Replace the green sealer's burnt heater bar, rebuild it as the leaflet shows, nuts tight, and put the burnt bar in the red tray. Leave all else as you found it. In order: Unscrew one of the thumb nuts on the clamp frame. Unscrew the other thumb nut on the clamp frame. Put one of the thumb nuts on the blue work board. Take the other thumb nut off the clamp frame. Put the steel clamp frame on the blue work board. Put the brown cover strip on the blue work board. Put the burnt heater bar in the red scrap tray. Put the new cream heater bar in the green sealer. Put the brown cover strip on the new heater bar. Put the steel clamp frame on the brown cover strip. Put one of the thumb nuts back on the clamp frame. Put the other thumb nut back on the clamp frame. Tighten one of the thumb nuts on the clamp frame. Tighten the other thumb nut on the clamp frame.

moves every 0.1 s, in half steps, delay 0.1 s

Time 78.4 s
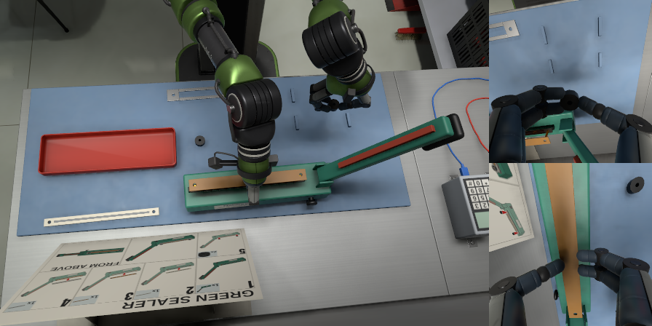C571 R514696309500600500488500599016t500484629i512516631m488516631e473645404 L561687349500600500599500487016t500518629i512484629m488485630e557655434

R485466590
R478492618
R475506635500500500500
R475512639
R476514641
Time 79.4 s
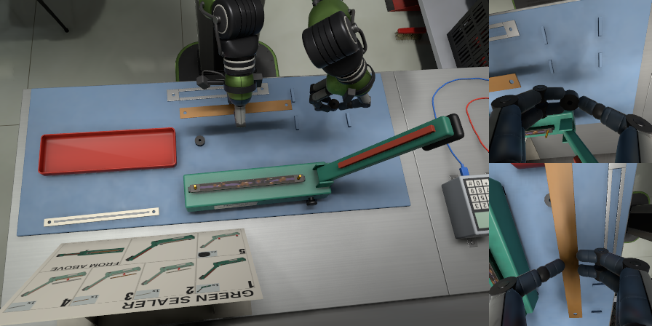C571 R506694350500600499488501599016t500484629i512516631m488516631e456658440 L561687349500600500599500487016t500518629i512484629m488485630e557655433

R496610520
R500592509
R500568504
R499548503
R499534503
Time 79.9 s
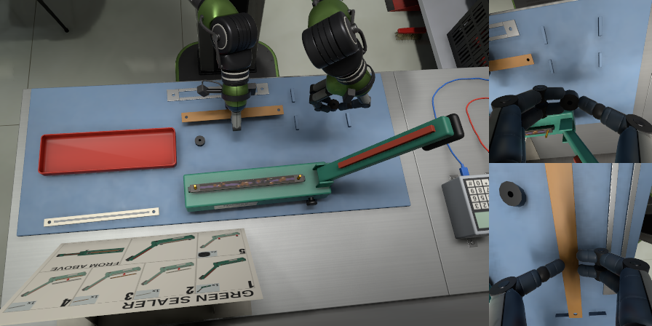C571 R505715357500600500488500599016t500484629i512516631m488516631e453658445 L560687349500600500599500487016t500518629i512484629m488485630e557655433

R499524503
hold
hold
hold
hold
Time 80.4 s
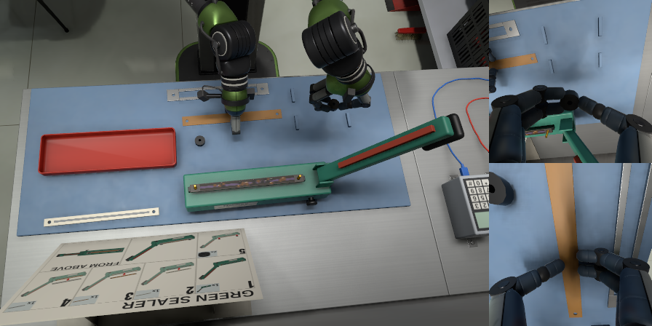C571 R505721357500600500488500599016t500484629i512517631m488517631e453658445 L560687349500600500599500487016t500518629i512484629m488485630e557655433

Rt500505497i500495498m500495498
Rt500501500i500499500m500499500
Rt500498500i500502500m500502500
Rt500497500i500503500m500503500
Rt500495500i500505500m500505500
Rt500492500i500507500m500507500
Rt500492501
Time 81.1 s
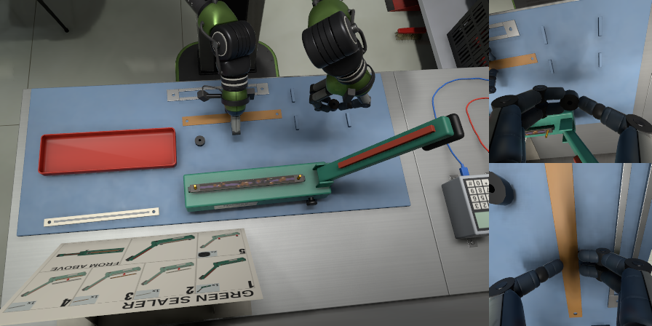C571 R505721357500600500488500599019t500482629i512518631m488518631e453658445 L560687349500600500599500487016t500518629i512484629m488485630e557655433

Rt500493501
Rt500495501
hold
R498490501
R498470501
